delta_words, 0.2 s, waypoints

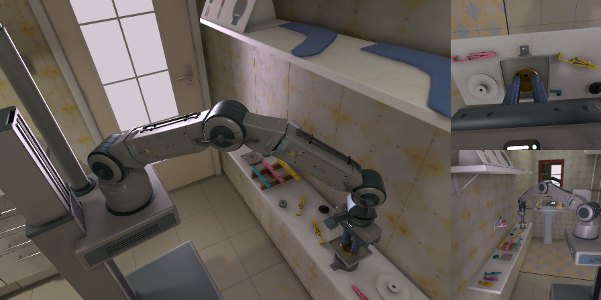R 279 691 446, 0 100 0, -41 0 91, 20. Base. Camera 768, -6 59 81, 99 10 0

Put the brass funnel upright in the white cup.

R down 10 open 3 B500500500
